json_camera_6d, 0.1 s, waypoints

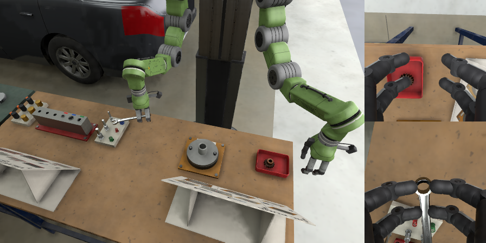R -168 -19 1025, 3 66 75, 16 74 -66, 13, tips 18 -16 131, 18 13 129, -18 11 130, -18 -12 130. L 455 152 818, 4 65 76, -29 74 -61, 40, tips 18 28 147, 18 -28 147, -18 -28 147, -18 28 147. Base. Camera 885, -4 -65 -76
{"right": {"position": [-0.168, -0.019, 1.025], "rotation": [0.987, -0.139, 0.081, 0.157, 0.737, -0.657], "gripper": 0.013, "thumb": [0.018, -0.016, 0.131], "index": [0.018, 0.013, 0.129], "middle": [-0.018, 0.011, 0.130], "ring": [-0.018, -0.012, 0.130]}, "left": {"position": [0.455, 0.152, 0.818], "rotation": [0.957, 0.194, -0.216, -0.288, 0.736, -0.613], "gripper": 0.040, "thumb": [0.018, 0.028, 0.147], "index": [0.018, -0.028, 0.147], "middle": [-0.018, -0.028, 0.147], "ring": [-0.018, 0.028, 0.147]}, "base": [0.000, 0.000, 0.000]}

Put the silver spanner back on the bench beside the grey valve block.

{"right": {"position": [-0.226, -0.030, 1.036], "rotation": [0.989, -0.125, 0.082, 0.148, 0.740, -0.657], "gripper": 0.000, "thumb": [0.018, 0.001, 0.119], "index": [0.019, -0.009, 0.113], "middle": [-0.017, -0.011, 0.114], "ring": [-0.017, 0.010, 0.115]}, "left": {"position": [0.456, 0.153, 0.818], "rotation": [0.957, 0.192, -0.217, -0.287, 0.735, -0.614], "gripper": 0.040, "thumb": [0.018, 0.028, 0.147], "index": [0.018, -0.028, 0.147], "middle": [-0.018, -0.028, 0.147], "ring": [-0.018, 0.028, 0.147]}, "base": [0.000, 0.000, 0.000]}
